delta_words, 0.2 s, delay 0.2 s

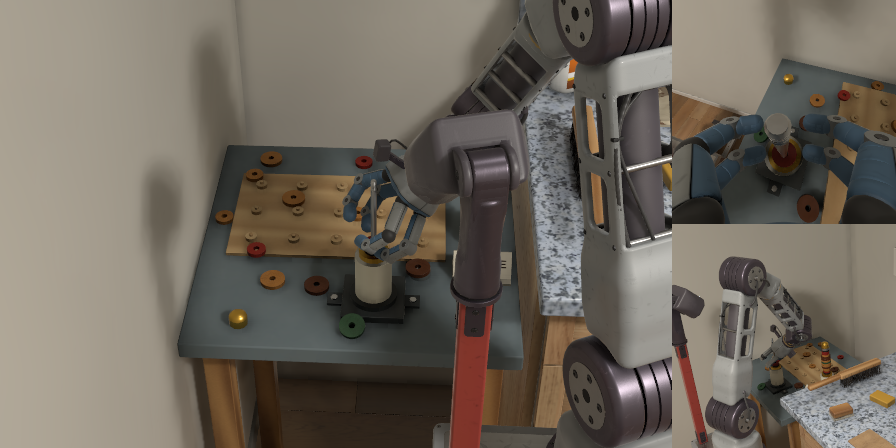R 10 999 1175, -68 70 -19, -27 0 96, 38, tips 19 -27 131, 18 27 130, -18 28 130, -18 -28 130. Camera 1118, -1 64 77, 100 2 0

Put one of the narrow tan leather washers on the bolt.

R right 4 up 22 away 1 tipaway 0t500500500i500500500m500500500r500500500
